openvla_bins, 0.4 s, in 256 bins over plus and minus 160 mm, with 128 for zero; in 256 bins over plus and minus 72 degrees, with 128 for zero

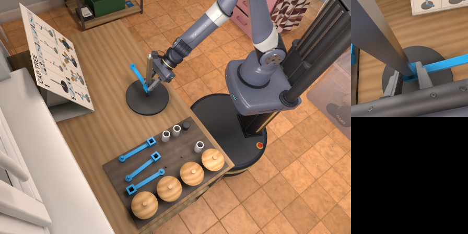R -119 -139 1109, -66 65 38, -56 -76 32, 29. Base. Camera 1005, 13 -48 -87

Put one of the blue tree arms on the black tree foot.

124 143 156 128 128 128 43 128 128 128
